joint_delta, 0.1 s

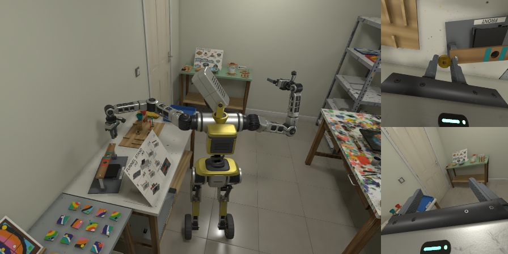R joints 20 69 54 110 -84 82 6, 361 -441 1326, 94 33 -9, 31 -94 -13, 110. L joints 97 47 85 67 86 92 139, 135 725 974, 0 0 -100, -96 29 0, 29. Torso joints 395. Base. Camera -1187 247 1929, 83 -4 -55, -3 -100 3

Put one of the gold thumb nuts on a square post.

R500500499500500500500500 L520552470456499516630491 B500500500
